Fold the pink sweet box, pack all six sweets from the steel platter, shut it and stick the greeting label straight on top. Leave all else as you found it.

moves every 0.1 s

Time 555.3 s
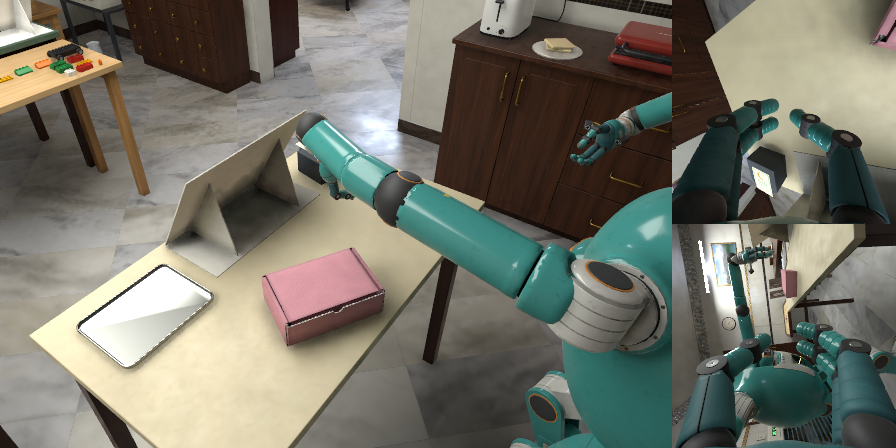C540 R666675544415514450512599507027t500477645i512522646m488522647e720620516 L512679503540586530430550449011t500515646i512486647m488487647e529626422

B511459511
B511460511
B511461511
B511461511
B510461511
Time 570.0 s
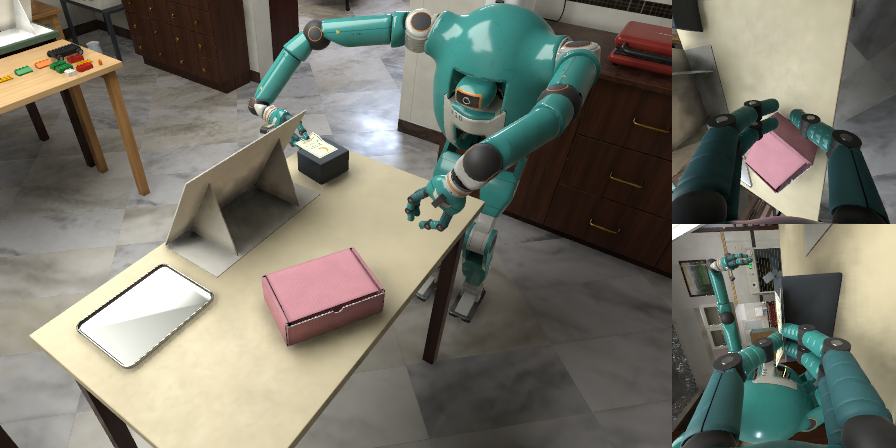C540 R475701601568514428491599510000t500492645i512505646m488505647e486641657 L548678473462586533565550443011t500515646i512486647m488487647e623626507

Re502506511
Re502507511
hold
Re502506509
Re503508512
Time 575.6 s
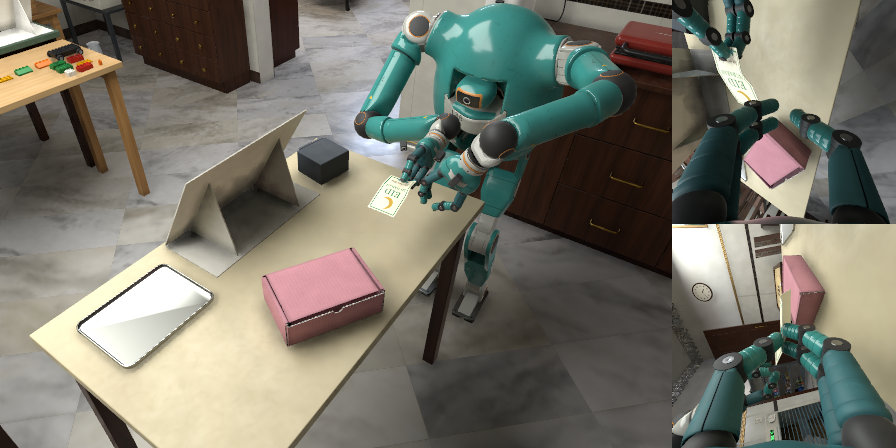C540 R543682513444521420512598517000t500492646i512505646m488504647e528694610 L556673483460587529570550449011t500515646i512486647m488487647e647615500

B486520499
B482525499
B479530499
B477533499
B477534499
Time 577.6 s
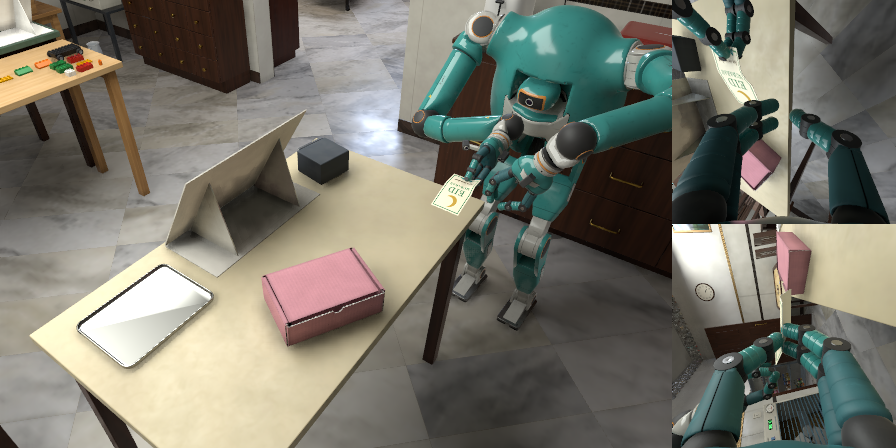C540 R583681515438521424513598516000t500492646i512505646m488504647e573694612 L594673484461587532567550445011t500515646i512486647m488487647e685615494

B500517475
B501519472
B501522470
B501524467
B501525464
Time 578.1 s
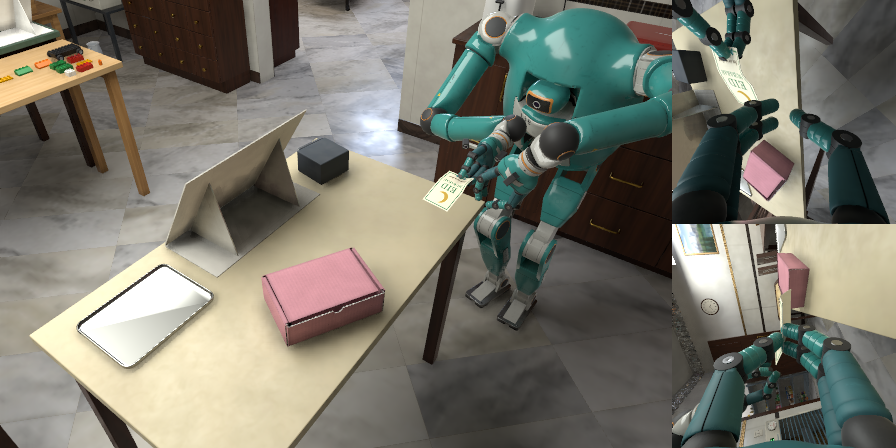C540 R580681517431521430515598514000t500492646i512505646m488504647e581694615 L588673485465587535561550438011t500515646i512486647m488487647e678615486

B501527462
B501528460
B501530457
B501531455
B501533454
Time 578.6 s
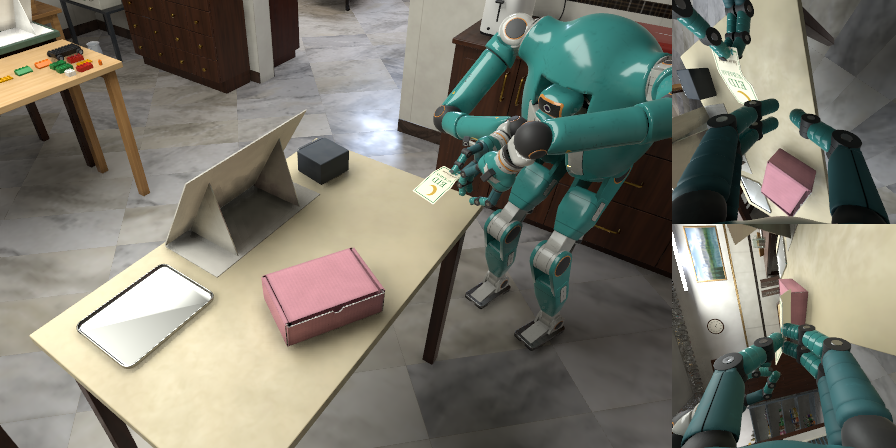C540 R576681522421521442517598512000t500492646i512505646m488504647e592694619 L579673489471587540551550430011t500515646i512486647m488487647e668615476

B501534452
B502535450
B502536449
B502537448
B502538446
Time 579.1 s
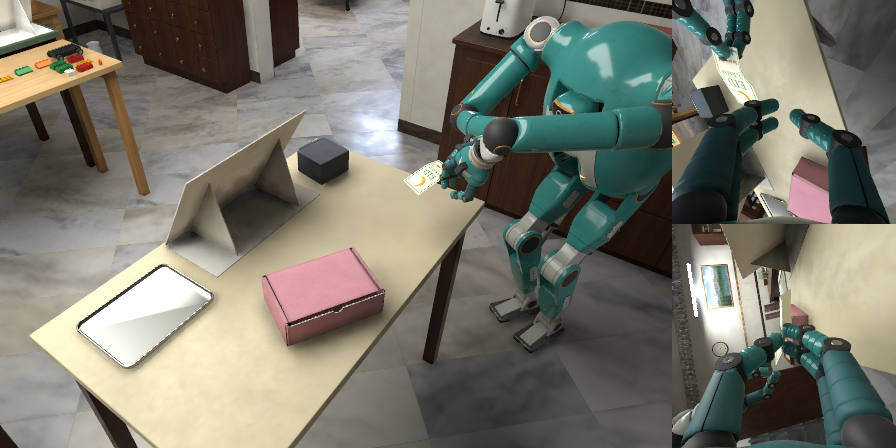C540 R572681529411521459519598508000t500492646i512505646m488504647e607694620 L568673497480587546535550421011t500515646i512486647m488487647e654615466

B502538445
B502539444
B502539444
B502540444
B502540444
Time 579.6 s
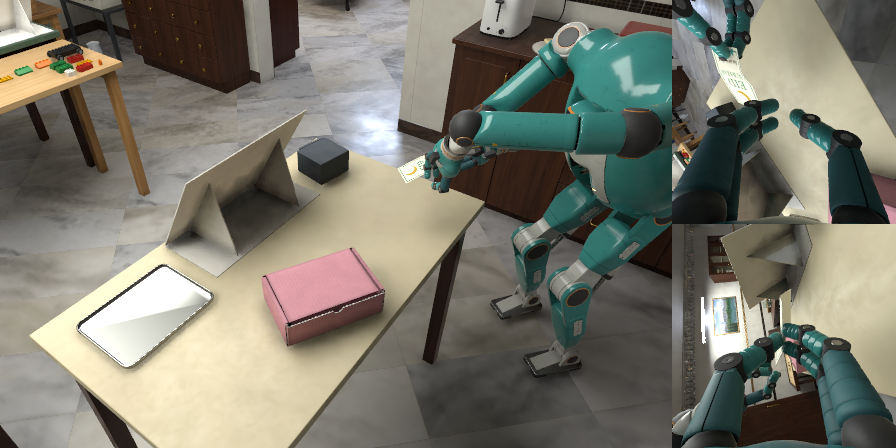C540 R570681537404521479520598504000t500492646i512505646m488504647e623694619 L559673506490587549517550415011t500515646i512486647m488487647e636615458

B502540443
Rt500508496 B502540443
B502539444
B502539444
B502539445
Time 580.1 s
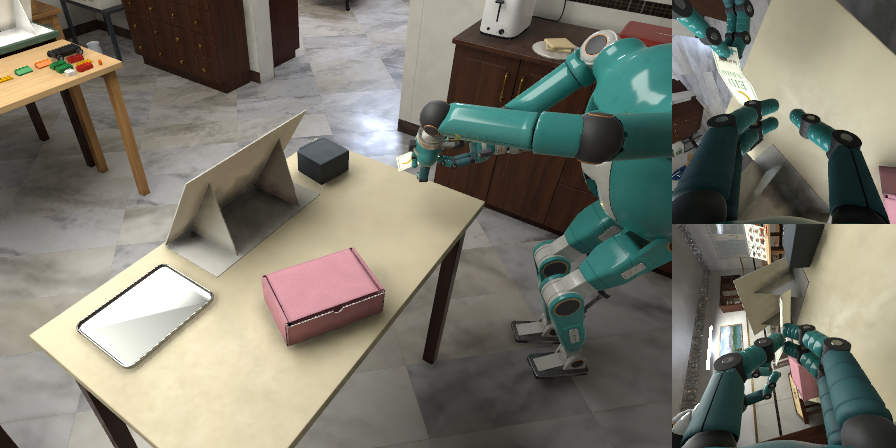C540 R569681546402521500521598500000t500492645i512505646m488504647e639694614 L551673518501587550498550413011t500515646i512486647m488487647e616615454

B502538446
B502537447
B502537448
B501536449
B501535450
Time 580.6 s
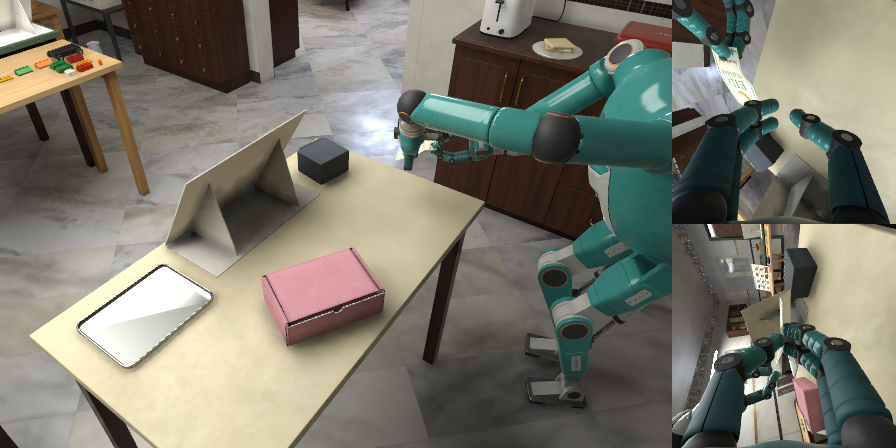C540 R570681553404521518520598496000t500492645i512505646m488504647e652694607 L547673529510587549482550415011t500515646i512486647m488487647e598615454

B502533452
B502532454
B501531456
B501530458
B501528461
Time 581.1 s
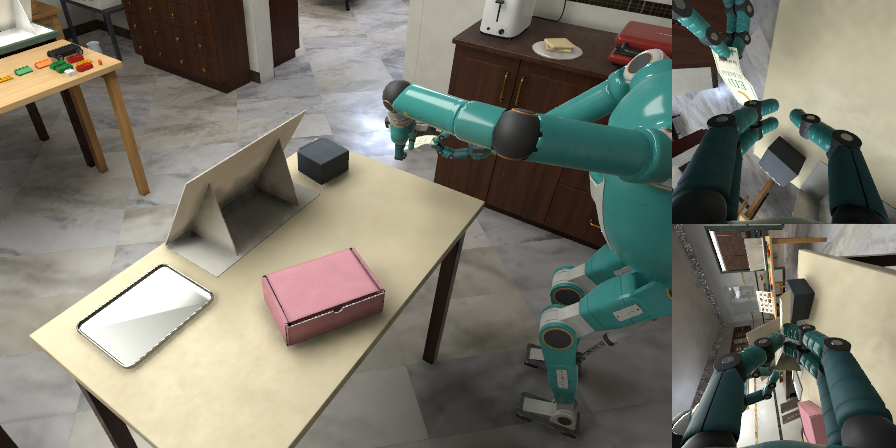C540 R572681560409520537519598492000t500492645i512505646m488504647e662694598 L545673541519587546466550420011t500515646i512486647m488487647e582615457

B501526463
B501524465
B500523468
B500521471
B501519473
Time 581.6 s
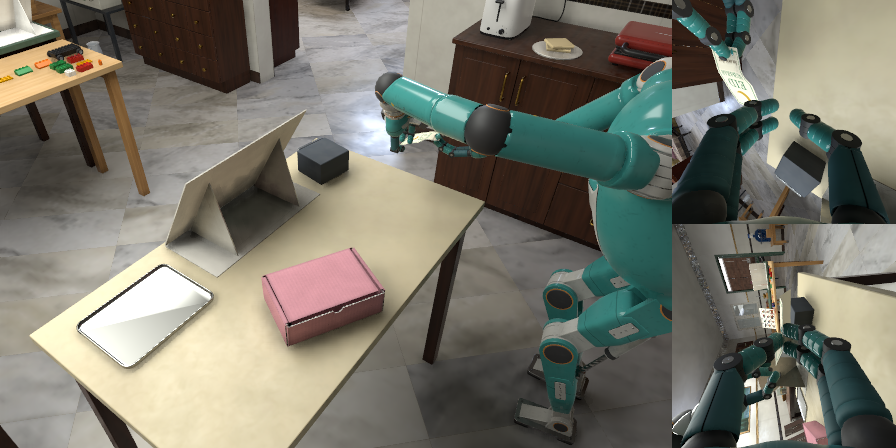C540 R574681564415520548518598490000t500492645i512505646m488504647e668694590 L545673549525587543456550425011t500515646i512486647m488487647e571615461

B501517476
B500515479
B500513482
B500510484
R500500500 B500508488
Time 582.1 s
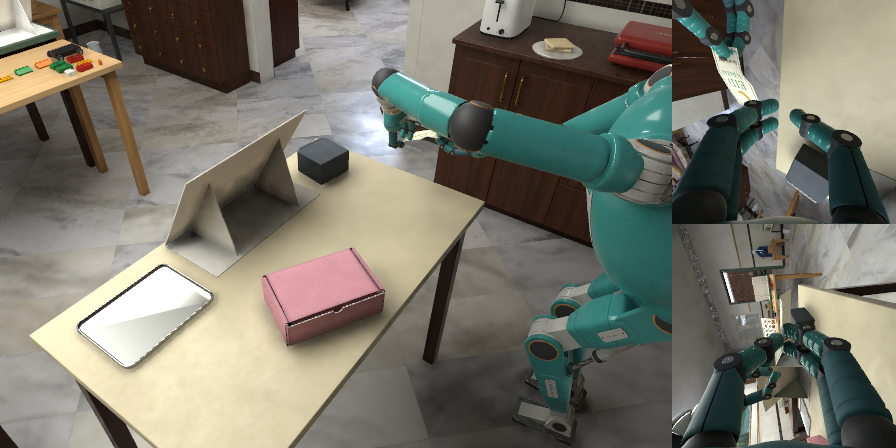C540 R576681567419520555517598488000t500492645i512505646m488504647e672694586 L546673554528587541451550429011t500515646i512486647m488487647e564615465

B500506491
B500504494
hold
B500501500
B500502500
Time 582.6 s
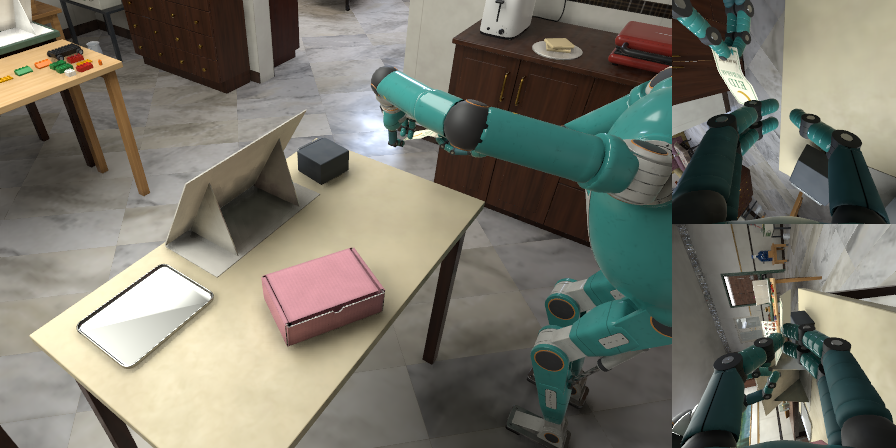C540 R577681568420520556517598488000t500492645i512505646m488504647e672694584 L546673555529587541449550430011t500515646i512486647m488487647e563615465

B499504499
B498506498
B498507497
B498508497
B498510497
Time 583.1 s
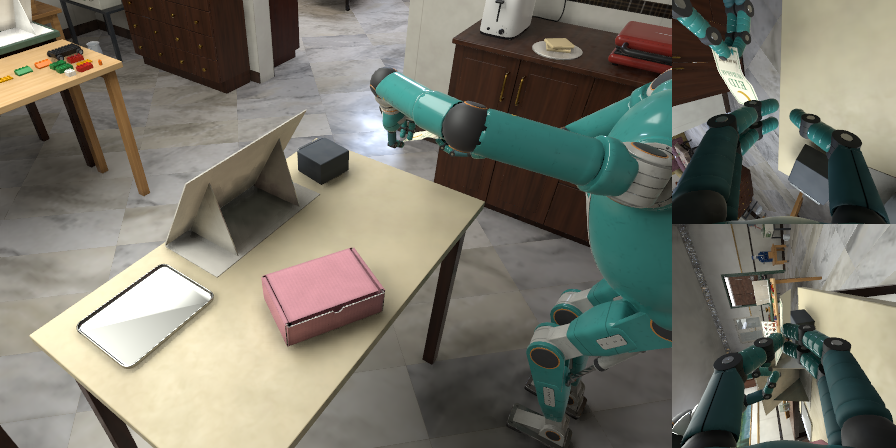C540 R576681566420520557516598488000t500492645i512505646m488504647e672694581 L546673553529587541449550430011t500515646i512486647m488487647e562615463

B498512496
B497513495
B497515495
B496517495
B496518494
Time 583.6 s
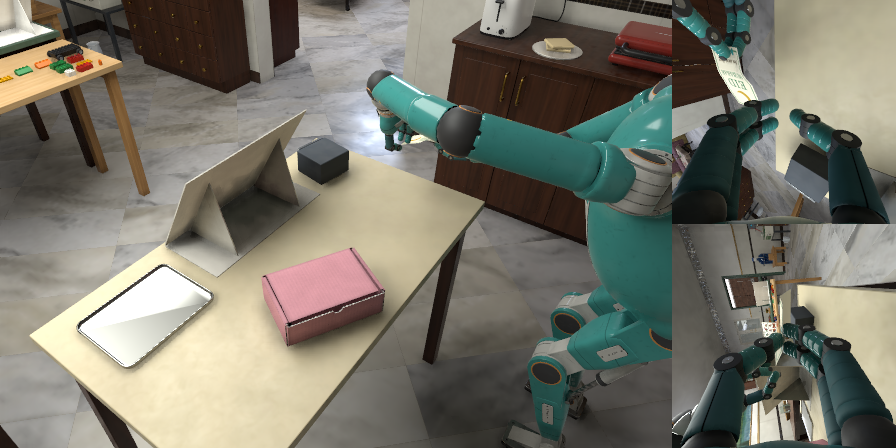C540 R574681561421521558516598487000t500492645i512505646m488504647e671694575 L544673549530587540448550431011t500515646i512486647m488487647e558615458

B496519494
B495520493
B495522493
B495524492
B495525492
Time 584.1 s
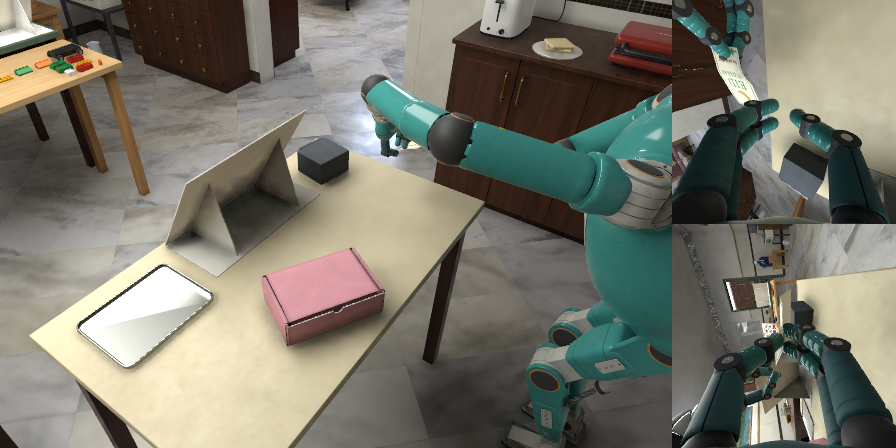C540 R572681553423520560516598487000t500492645i512505646m488504647e668694564 L541673542531587539446550433011t500515646i512486647m488487647e553615451

B494526491
B494527491
B494528491
B493529491
B493531490
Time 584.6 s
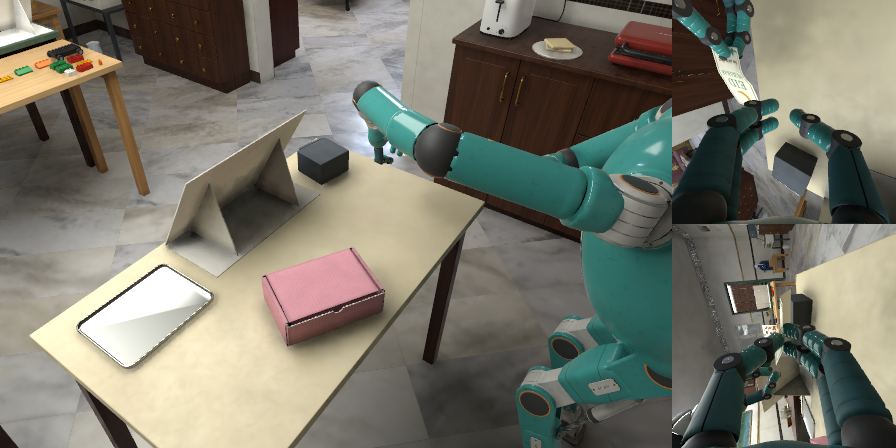C540 R568681544425520563515598487000t500492645i512505646m488504647e665694551 L537673534532587538444550434011t500515646i512486647m488487647e545615442

B493532489
B493533489
B493534489
B493535489
B492535488
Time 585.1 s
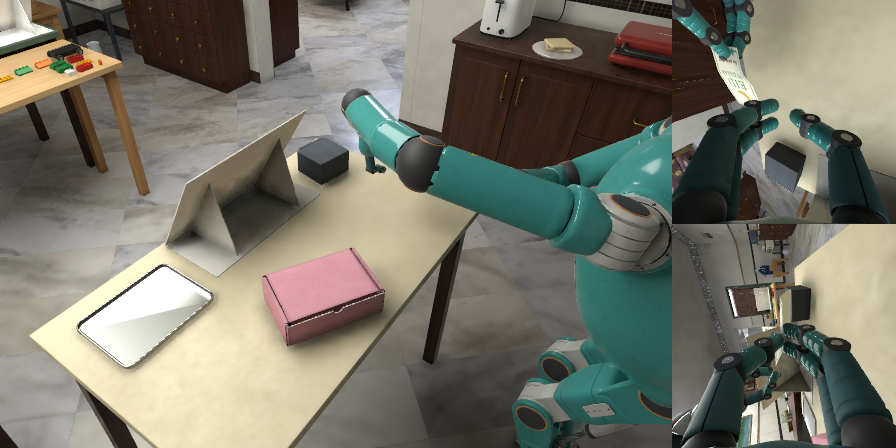C540 R562681530428520566515598486000t500492645i512505646m488504647e660694534 L531673522534587537441550437011t500515646i512486647m488487647e536615431

B492536488
B492537488
B492538488
B491538487
B491539487
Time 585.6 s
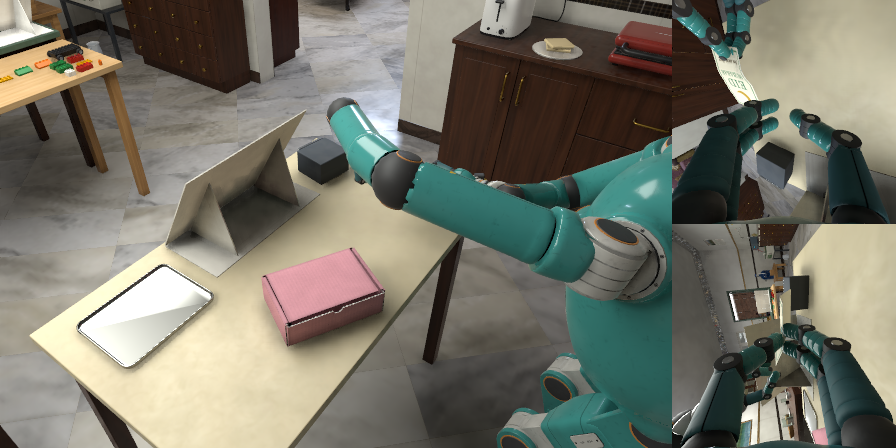C540 R556681517431521569514598485000t500492645i512505646m488504647e654694517 L524673510536587535438550440011t500515646i512486647m488487647e525615419

B492539487
B492539487
B491540487
B491541487
B491541486
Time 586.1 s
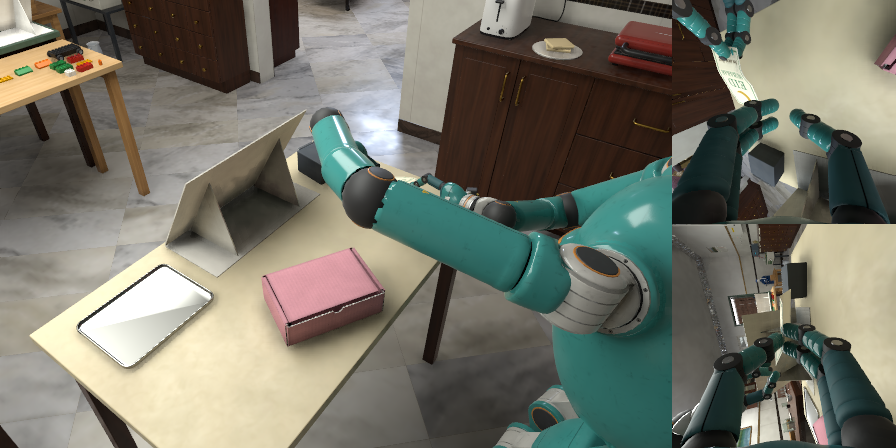C540 R549681503435520573513598484000t500492645i512505646m488504647e646694498 L516673498538587533435550443011t500515646i512486647m488487647e512615407

B491540486
B491540487
B492541487
B492541487
B491540486
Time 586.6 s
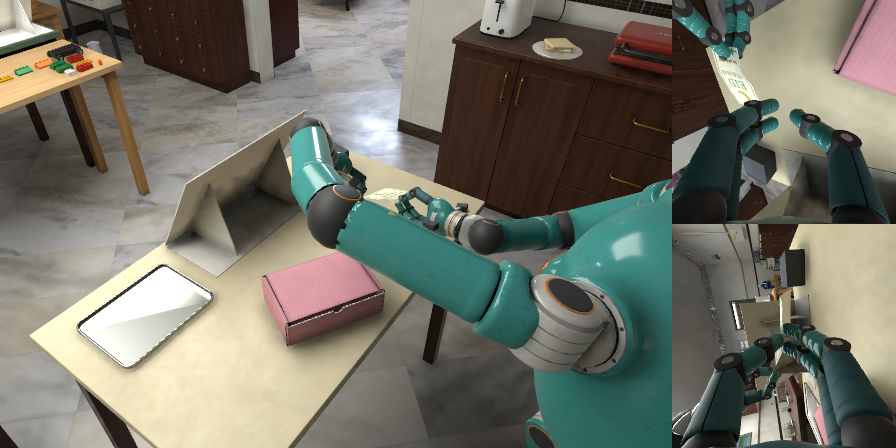C540 R540681490439520576513598484000t500492645i512505646m488504647e637694479 L507673486539587531432550447011t500515646i512486647m488487647e499615395

B491540486
B491540487
B491540487
B492540487
B492539487
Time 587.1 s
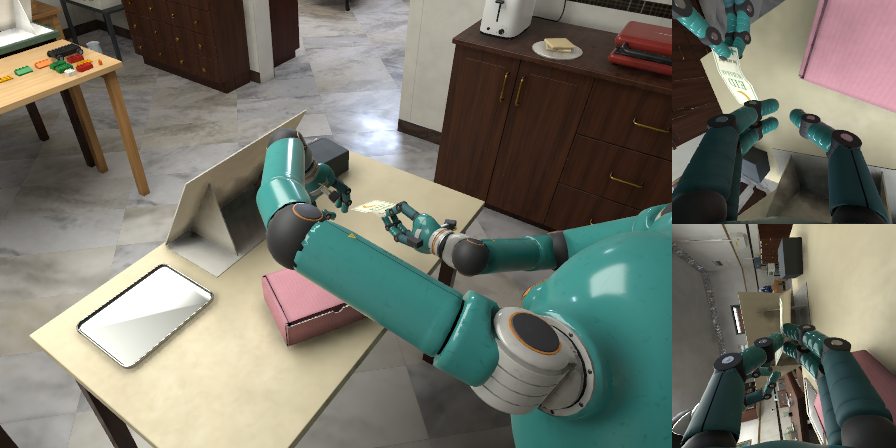C540 R532681478442520579512598483000t500492645i512505646m488504647e628694461 L500673476541587529430550450011t500515646i512486647m488487647e485615384

B492538488
B491538488
B492537488
B492537488
B492536488
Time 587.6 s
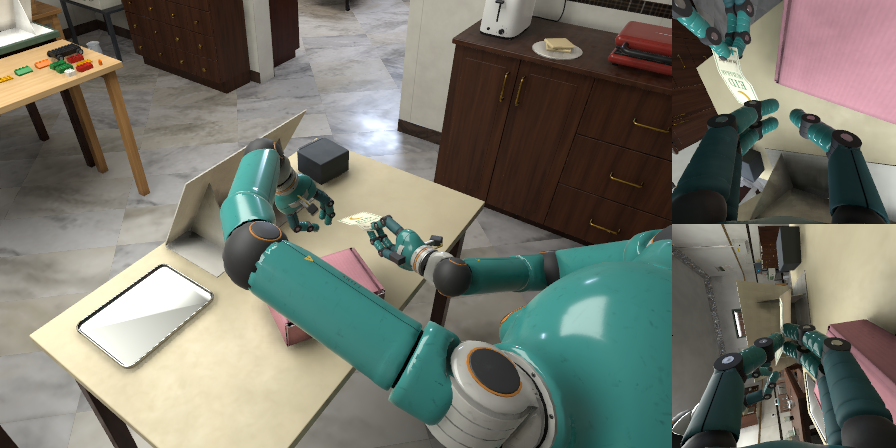C540 R522681465446520582511598483000t500492645i512505646m488504647e618694445 L489673464542587527427550454011t500515646i512486647m488487647e472615375

B492535488
Rt500507497m500491495 B493534488
B493533489
B493532490
B493531490
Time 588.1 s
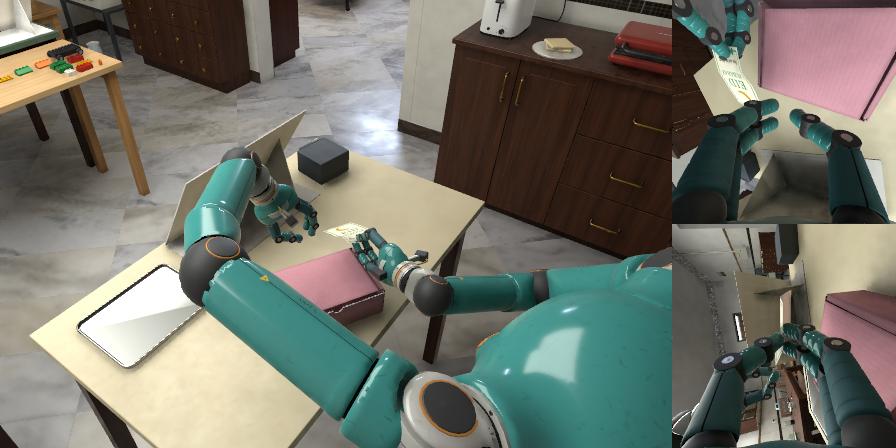C540 R514681455450521584510598482000t500492645i512505646m488504646e608694430 L481673455543587525425550457011t500515646i512486647m488487647e460615367

B493530490
B494529490
B494528491
B494527491
B494526491
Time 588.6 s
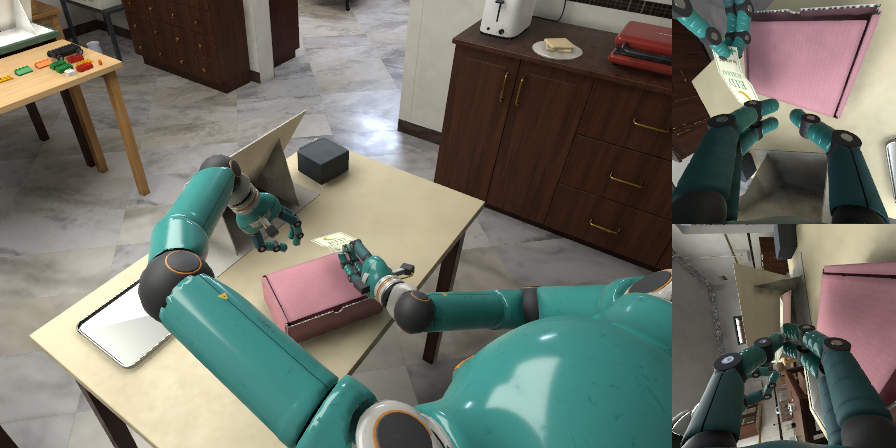C540 R506681446453521586510598482000t500492645i512505646m488504646e600694419 L473673448544587524424550459011t500515646i512486647m488487647e449615360

B495524492
B495522493
B495521493
B495520493
B496519494
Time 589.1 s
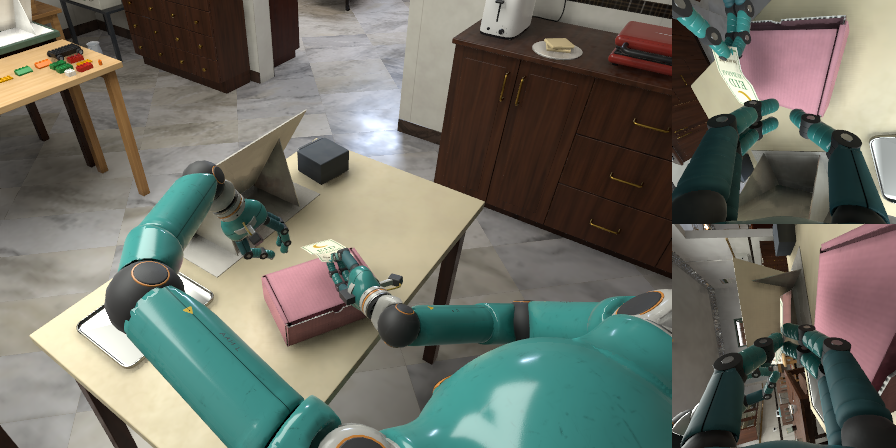C540 R501681440455521587509598482000t500492645i512505646m488504646e593694410 L468673443545587523422550462011t500515646i512486647m488487647e440615356

B497517495
B497515495
Ri500494497m500492496 B497514495
B497513496
B497511497
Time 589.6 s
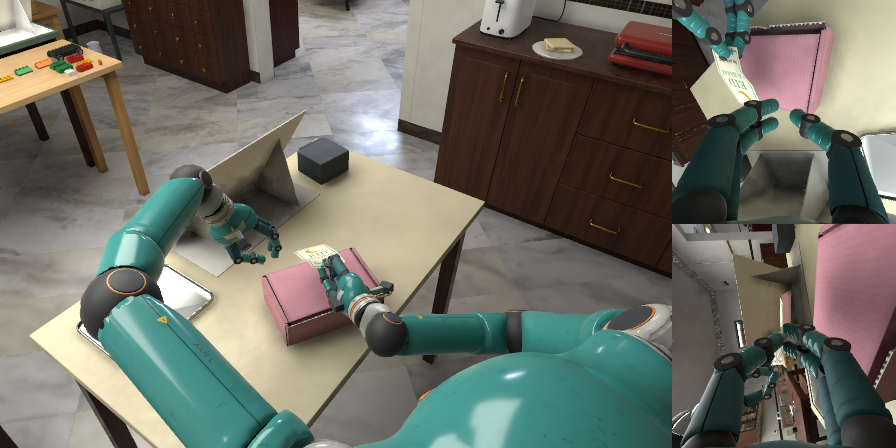C540 R496681436457520588509598481000t500492645i512505646m488504646e588694404 L463673439545587522422550463011t500515646i512486647m488487647e434615353

B498509497
B498507497
B499506498
B499505499
hold
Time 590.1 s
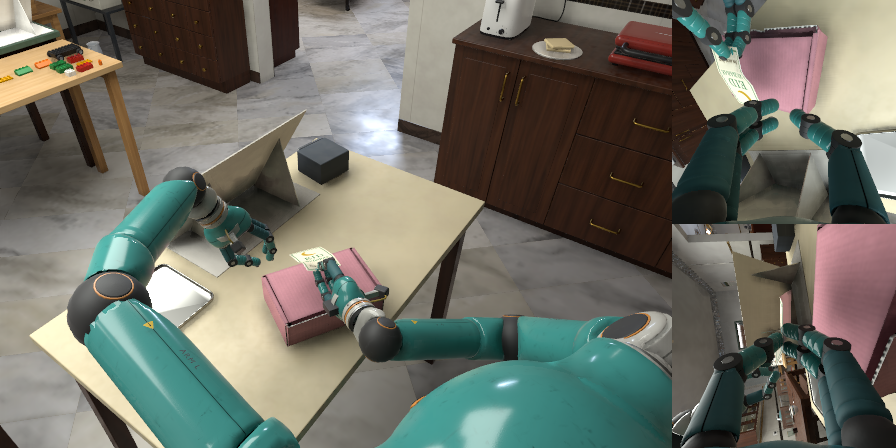C540 R494681434458520588508598481000t500492645i512505646m488504646e586694401 L461673438545587521421550464011t500515646i512486647m488487647e432615351

hold
hold
hold
hold
R507511504499499499500 L518506509
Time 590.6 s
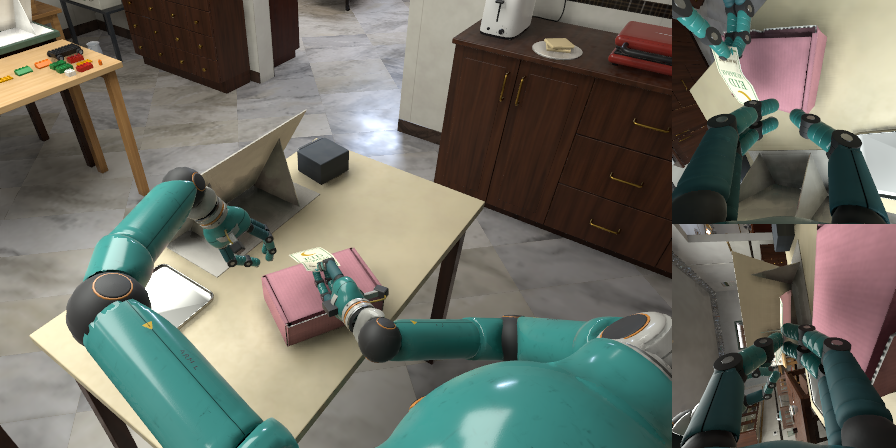C540 R494681434458521588508598481000t500492645i512505646m488504646e585694401 L461673438545587521421550464011t500515646i512486647m488487647e432615351

R513521508498499499500 L537511518500499500500
R510521507497500499500 L545513522e523505525
R504515502497500499500 L543512522e526504525
R500513498497500498500 L541514521500499500500e527508524
R500512498497500498500 L538519519e526512521
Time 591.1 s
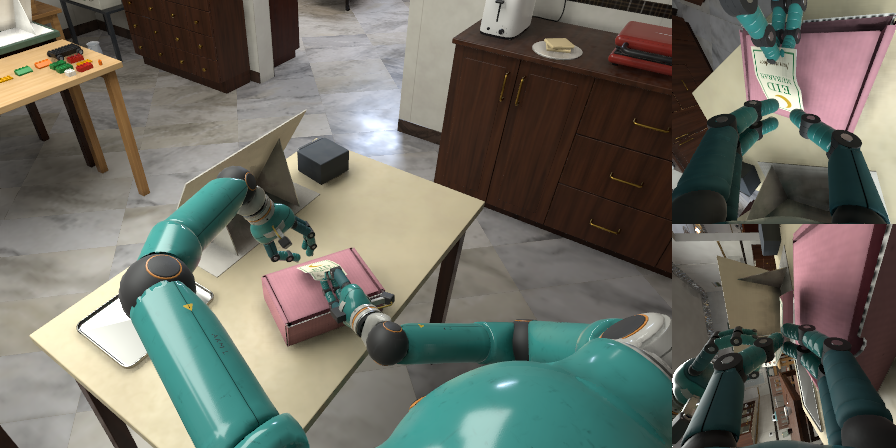C540 R498691436458526587511597477000t500492645i512505646m488504646e592696400 L483680448545587521422550463011t500515646i512486647m488487647e444619363

R500507500 L529527515e522516517
R499503501 L518534509
R498501501 L509532504
R498499501 L504525502
R500499501 L501518501
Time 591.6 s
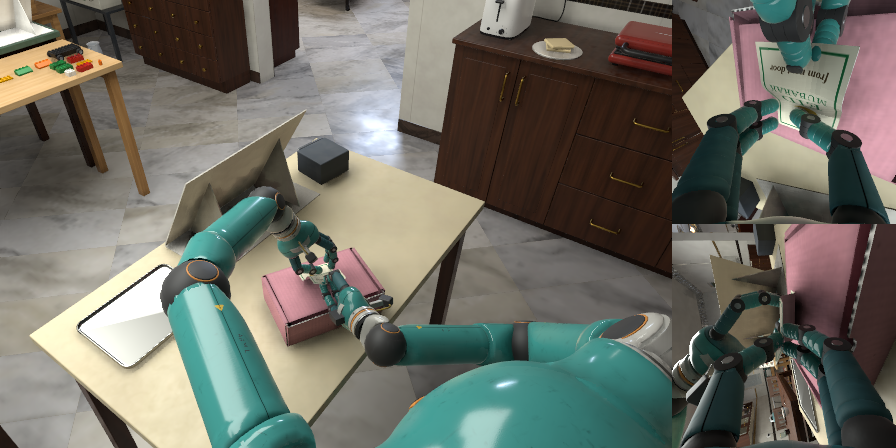C540 R497693436458528587512596475000t500492645i512505646m488504646e592696399 L492695453545587521422550462011t500515646i512486647m488487647e452629369

L501513500
Rt500506498m500493497 L500513499
Rt500505498i500495498m500494498 L500514499
L501512500t500508504
Lt500512505
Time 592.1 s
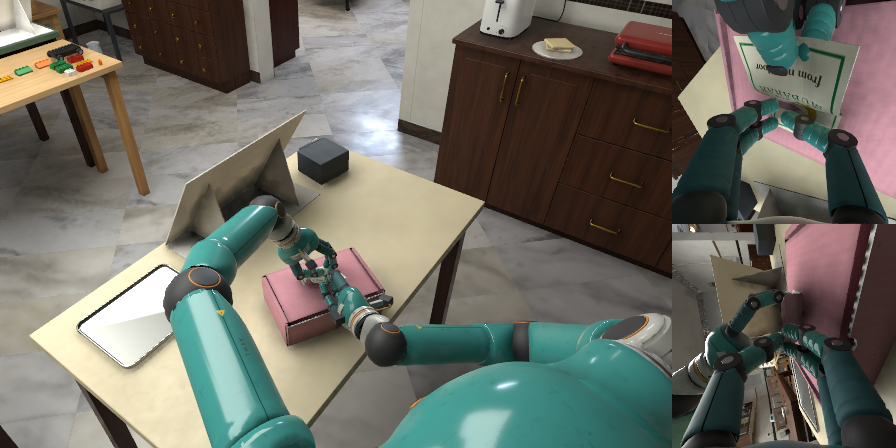C540 R497693436458528587512596475000t500491646i512505646m488504647e592696399 L492699453545586522422550462001t500505641i512486647m488487647e452631370

Lt500515507
Lt500518507
Lt500520508
Lt500522508
R500500502 L501509499t500523508
Lt500524508
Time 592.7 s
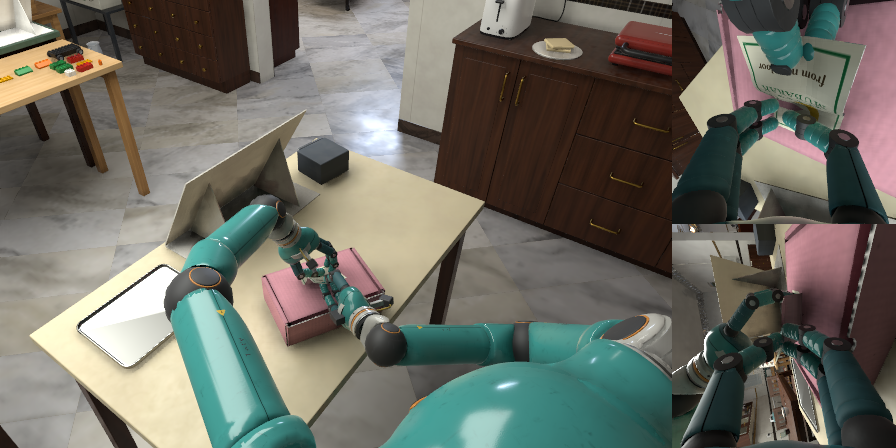C540 R497693436458528587512596475000t500491646i512505646m488504647e592696399 L492699454545586523422551463003t500507642i512486647m488487647e452631370

Lt500525508
Lt500526509
Lt500527508
Lt500528508
R500498501501500500500t500503499i500498499m500497499 Lt500529508
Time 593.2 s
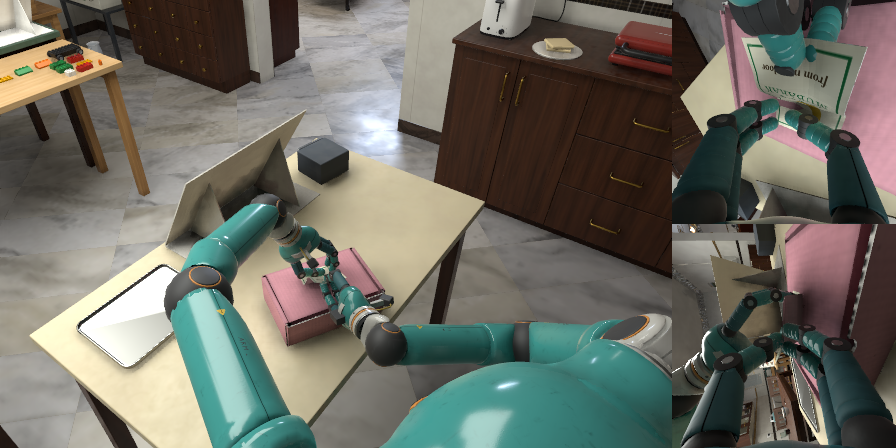C540 R497693436458527587512596475000t500491646i512506646m488504647e592696399 L493698454545586523422551463006t500510643i512486647m488487647e452631370

R501494498503500501500t500501500i500499500m500499500
R501493497t500498500i500501500m500502500 Lt500530507
R501496499501500501500t500498499i500502499m500502499
R500498499t500496499i500503499m500503499 Lt500530507
R501499496t500493500i500506499m500509499
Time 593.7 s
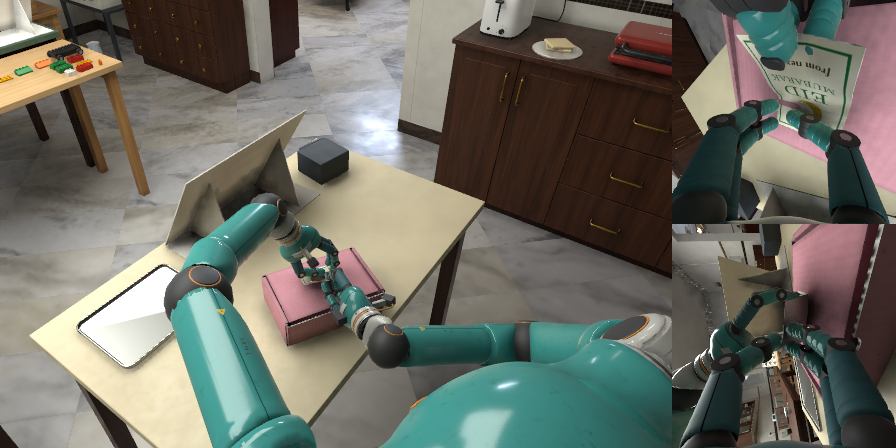C540 R498691435458524587511597478004t500488645i512511647m488509647e592696399 L493698454546586523422551463007t500511644i512486647m488487647e452631370

R502499494t500495500i500506499m500509499
R503499494m500508499
R503499493i500499497 Lt500530506
R503499493499500500500m500502499
R503499492i500492496m500499499 Lt500531506
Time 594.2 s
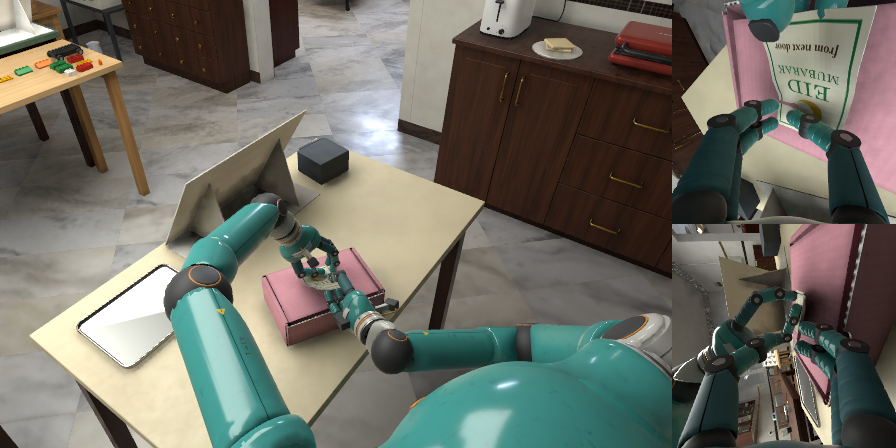C540 R499691432458525587511597478022t500483645i512524648m488521647e593697399 L493698454546586523422551463008t500512644i512486647m488487647e452631370

R504499491i500490496m500497499
R504498490i500487495m500496499
R504498490i500485494m500496499
R504498489499500499500i500483493m500496500 Lt500530507
R504499490i500486494
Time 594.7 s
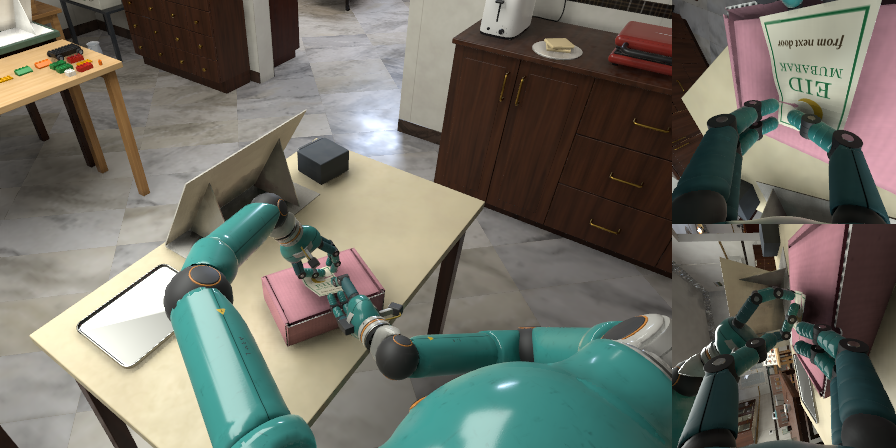C540 R501691429457524587511597478018t500483645i512520647m488518646e594698397 L494697453546586522422551463009t500512643i512486647m488487647e452630370

R504499490i500489496
R502500494i500502502
R501501497i500506504
Lt500529507
Ri500503502m500501501
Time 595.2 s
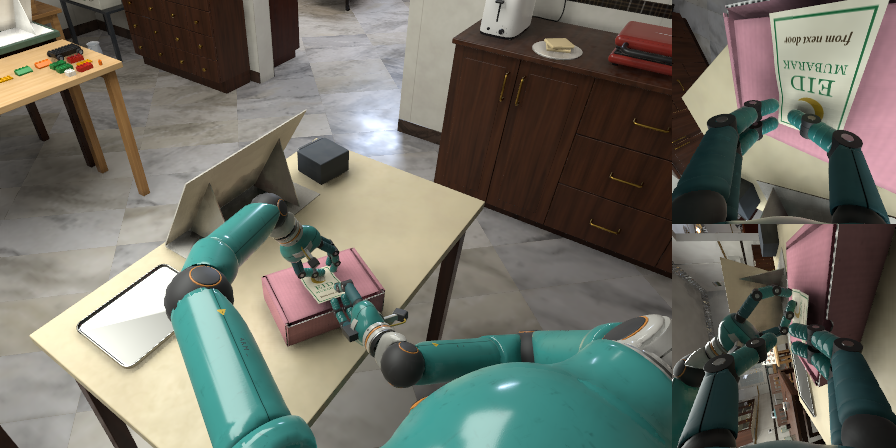C540 R503690425458525587511597477014t500483645i512513645m488515646e594699396 L493697454546586523422551463009t500513644i512486647m488487647e452631370

hold
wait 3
R498502502 Lt500528507
hold
hold
hold
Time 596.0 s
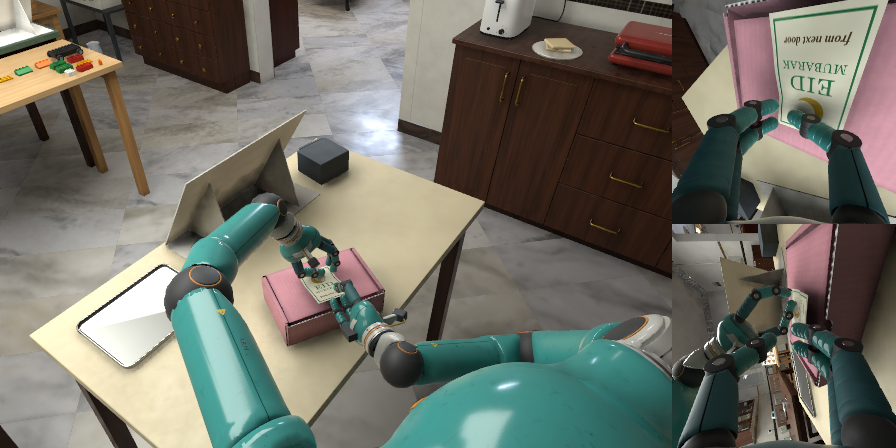C540 R502690425458525587511597477015t500484645i512515647m488516647e594699396 L493697454546586523422551463009t500512644i512486647m488487647e452631370

R510499509495494497500
R520496516492488495500
R524495519491486494500
R522496518490487494500
R517497518489489497500
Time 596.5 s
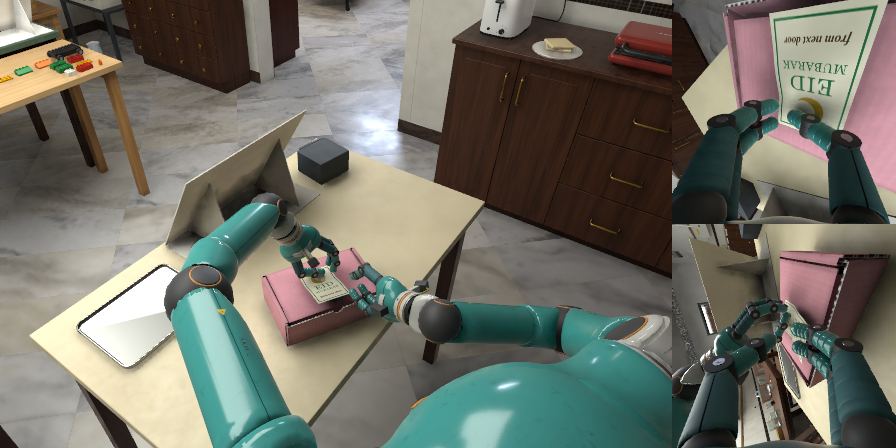C540 R513688432444542572525591466015t500483645i512515647m488516647e611691404 L493697454546586523422551463009t500512644i512486647m488487647e452630370

R511498518486491499500t500501500i500499500m500498500
R506500517484494501500 Lt500528506
R502501517483496503500
R500502517483497503500
R500501517483496503500i500499500m500498500
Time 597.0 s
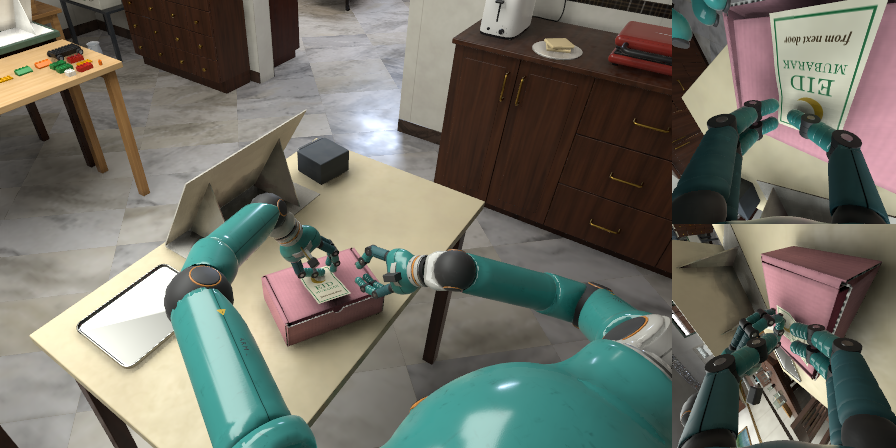C540 R515688439437557553526580445013t500484645i512515647m488515647e621681410 L493697454546586523422551463008t500512644i512486647m488487647e452631370

R501502517483496503500t500501500m500499500
R501502517483497503500t500500501
R501502517483497503500t500503499i500497499m500497499
R501502517483496503500t500502500i500498500m500499500
R501503517483496503500e498494505
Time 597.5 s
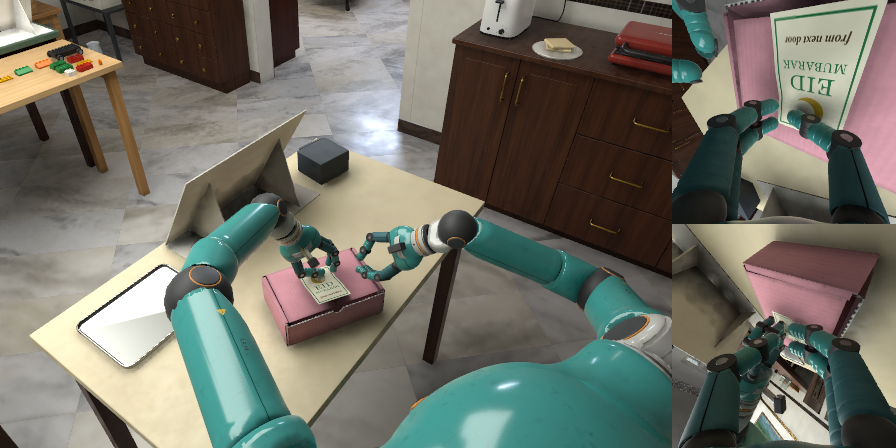C540 R516688448430566526525558422009t500487645i512512646m488512647e625674413 L493697454546586523422551463008t500512644i512486647m488487647e452631370

R500503517483497503500m500499500
R500505516483497503500m500499500
R501509516484497502500
R500520510490498501500
R499528504496499501500
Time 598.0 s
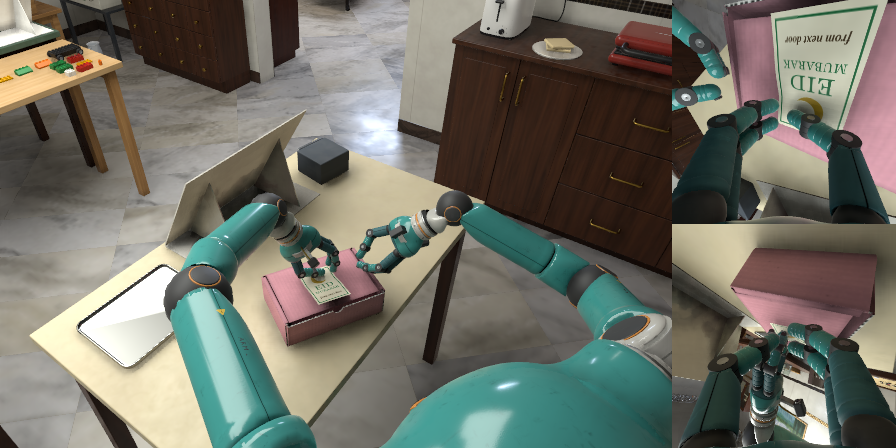C540 R517694454426567506527538411008t500487645i512512647m488512647e622674415 L493697454546586523422551463008t500512644i512486647m488487647e452631370

R499522501
hold
hold
Lt500527506
hold
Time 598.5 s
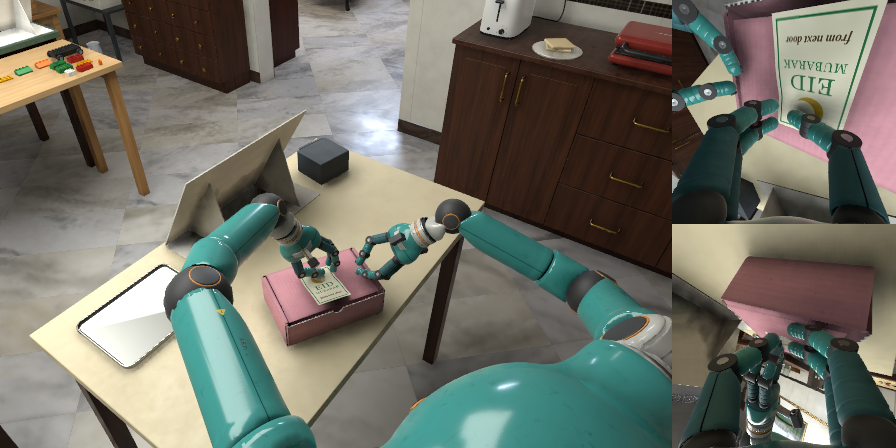C540 R517697454426567506527538411008t500487645i512512647m488512647e622676414 L493697454546586523422551463008t500512644i512486647m488487647e452631370

R500502502
hold
hold
L497499499499502503500e502493500
L496486499500505505500t500528507m500499500
